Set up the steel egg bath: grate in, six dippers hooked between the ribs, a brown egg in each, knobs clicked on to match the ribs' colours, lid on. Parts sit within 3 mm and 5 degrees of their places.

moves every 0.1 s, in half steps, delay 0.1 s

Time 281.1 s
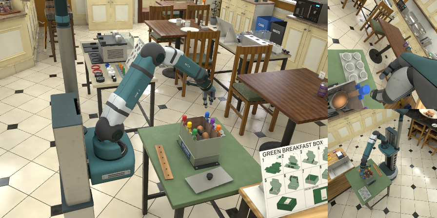C530 R569693596508599494565500576018t516524624i515570626m507544574e491599523

Rt546553468i508562477m495579544
Rt520560457i510545477m499599514
Rt494550461i508525480m501581481
Rt485529478
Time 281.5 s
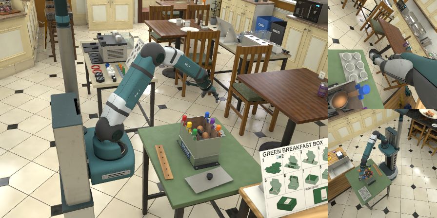C530 R569693596508599493565500576034t571584588i524636605m503631620e491599523

Rt491510492i502502498m501512489
Rt497501500i499484511m500493505
Rt503497503i497459514m500466517
Rt505494505i497449506m501444512
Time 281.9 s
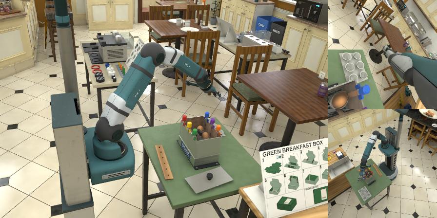C530 R569693596508599494565500576021t558602575i526631607m504646608e491599523

Ri498459495m501448501
Rt503496503i499480494
Rt502498501i500492496m500489496
Rm500495496
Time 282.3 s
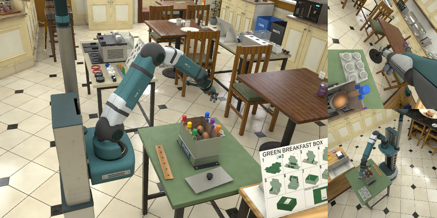C530 R569693596508599493565500576000t563597580i523582607m505588614e491599523

hold
Ri500493495m500491493
Rt499500500i500492494m500491494
Rt498501500i500492495m500491495
